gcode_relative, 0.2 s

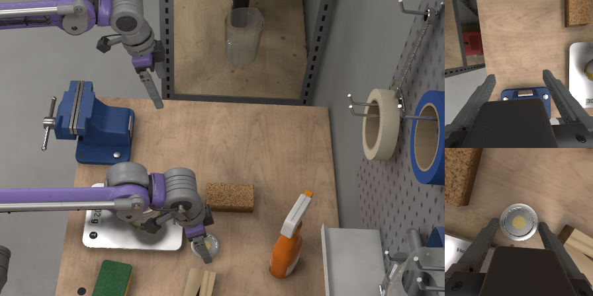R 686 -71 14, 22 6 -97, 25 -97 0, 68. L 573 230 179, 26 0 -97, 1 -100 0, 80. Camera 671 -820 1396, 3 59 -81, 100 2 5

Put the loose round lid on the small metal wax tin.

T1 G91 G1 X-0.5 Y0.0 Z4.0 A0.0 B0.0 C0.0 S58.3
